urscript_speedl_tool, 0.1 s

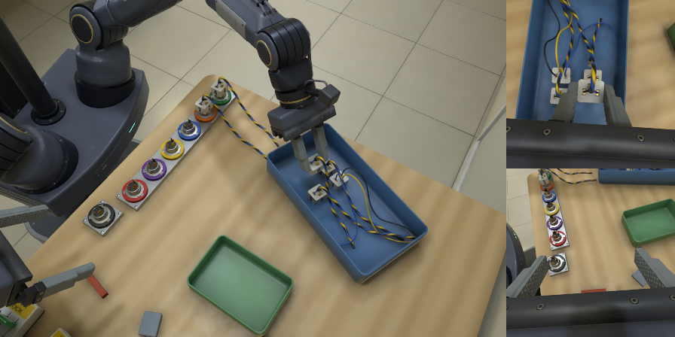R -267 538 212, 52 66 54, 70 2 -71, 110. L 116 646 419, 29 84 -46, -84 -1 -55, 31. Camera 741, 0 85 53, 100 0 0

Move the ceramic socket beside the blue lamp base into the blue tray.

speedl(in_tool([0.000, 0.000, 0.000, 0.00, 0.00, 0.00]), a=5) # right
rq_move(0) # right
speedl(in_tool([-0.054, 0.020, 0.062, 0.00, 0.00, 0.00]), a=5) # left
rq_move(255) # left
